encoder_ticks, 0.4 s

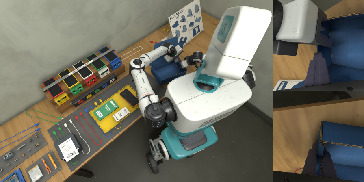R joints 35 51 -52 120 -142 82 -127, 473 -232 25, 43 1 -90, -5 100 -1, 9. L joints 84 -4 -99 65 -79 46 -113, 492 -218 92, 5 -58 -81, -6 81 -58, 0. Torso joints 388. Base. Camera -178 415 1049, 49 -19 -85, -38 -93 -1
2444,2627,1458,3414,427,2986,601,9,3000,2006,924,2784,1147,2569,765,0,388,0,0,2048

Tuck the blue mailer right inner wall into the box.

2446,2625,1457,3410,428,2986,599,7,2960,1999,911,2756,1137,2548,738,0,388,0,0,2048
